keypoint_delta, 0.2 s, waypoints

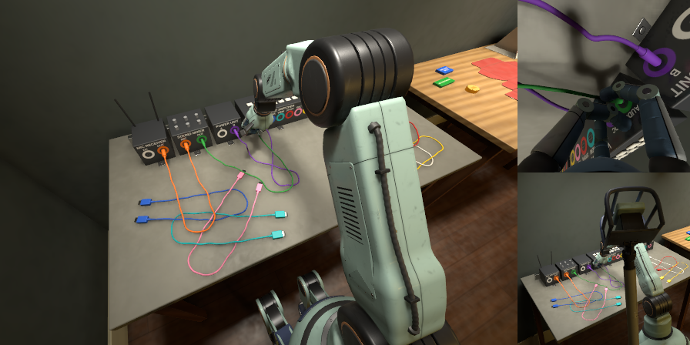R -11 545 621, -15 93 33, -37 -36 86, 14, tips 0 28 103, 8 -2 130, -8 -2 130. Base. Camera 589, 0 79 61, 100 0 0

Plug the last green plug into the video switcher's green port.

R499501503495497510498499502t500500499i486500492m516500489 B500500500
